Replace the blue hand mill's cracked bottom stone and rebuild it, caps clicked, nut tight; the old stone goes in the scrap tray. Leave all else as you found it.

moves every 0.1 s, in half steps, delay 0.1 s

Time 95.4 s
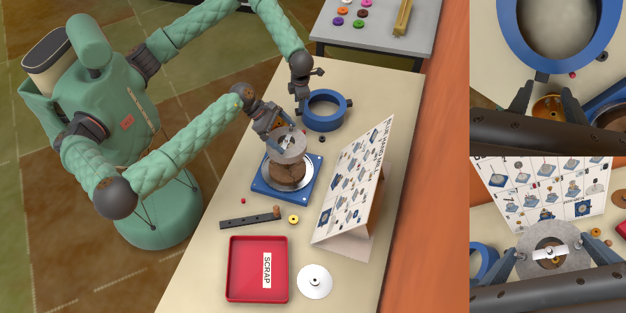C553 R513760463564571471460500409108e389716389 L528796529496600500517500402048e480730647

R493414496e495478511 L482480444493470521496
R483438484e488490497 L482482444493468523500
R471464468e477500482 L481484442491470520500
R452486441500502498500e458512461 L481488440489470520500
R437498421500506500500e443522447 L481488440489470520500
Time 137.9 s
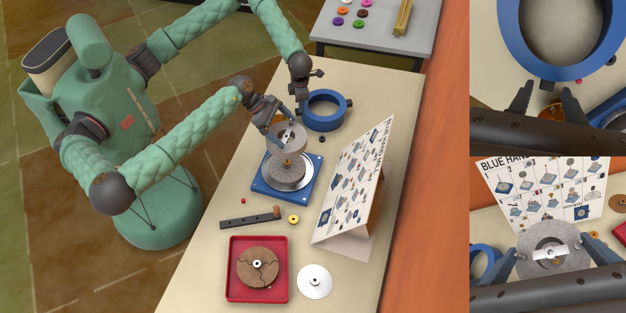C553 R513756463564571472460500408108e387711390 L529801534500600500512500401048e480733650

R496500499499500496500
R496508499
R494510499
R494504501
hold
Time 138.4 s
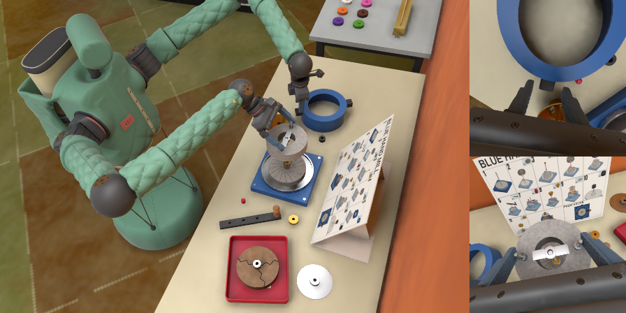C553 R513759463565570471460500408108e388713389 L530801534500600500512500401048e480733650

hold
hold
hold
R496502499 L496506499
R496518499e514516501 L496520499
R496542499e519526498 L498536500500502498500
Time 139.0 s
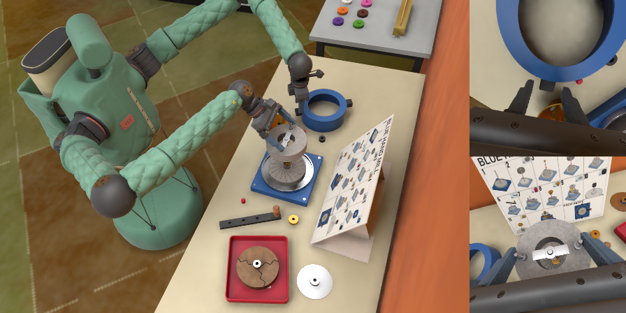C553 R513761463565570471460500408108e388714389 L529802534500600500512500401048e480733650

R496560499e523536497 L499546498
R494578499e526544496 L496546499
R494580501e525546498 L496538499
R496576501e525544498 L498526500
R496564501e524538502 L498518500500500500460
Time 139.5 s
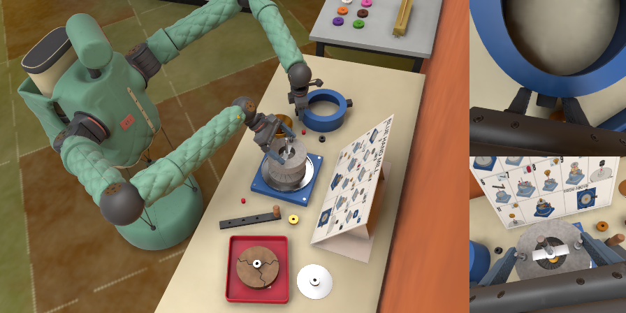C553 R513781463565570471460500408108e391721387 L529814534500600500511500401048e481737650

R494542501e518530500 L496508499500500500460
R494526501e516526502 L496500499500500500460
R496514499e512520501 L496496499500500500471
R496506499e512516503
R496500501e510512502
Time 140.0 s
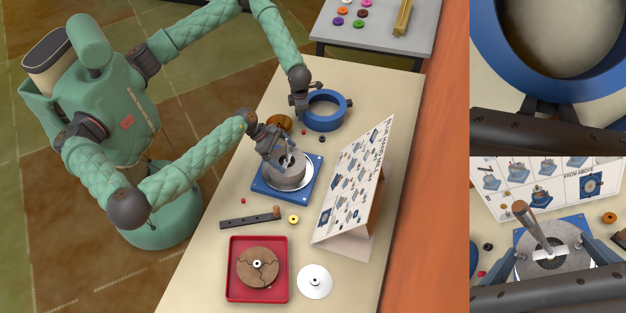C553 R513792463565570471460500408108e394727387 L529816534500600500511500401028e482738650

Re509510504
hold
R496500499
R496492499500500500500
hold
hold
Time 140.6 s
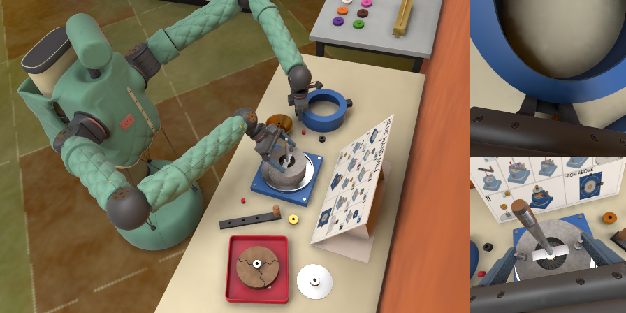C553 R513792463565570471460500408108e394727387 L529816534500600500512500401028e482738650

hold
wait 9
R496496499500500500510
hold
hold
hold
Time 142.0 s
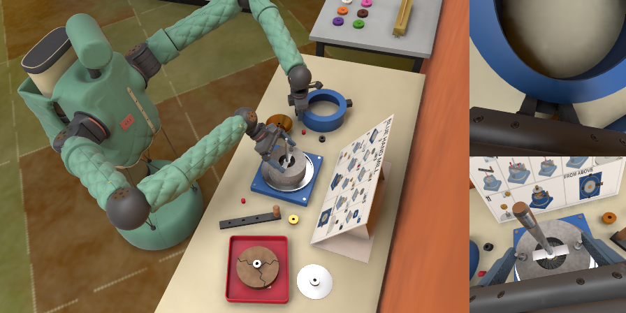C553 R513791463565570471460500408110e394727387 L529816534500600500511500401028e482738650

R496498501
R487494503
R473480508
R457460515
R448450519501504502500
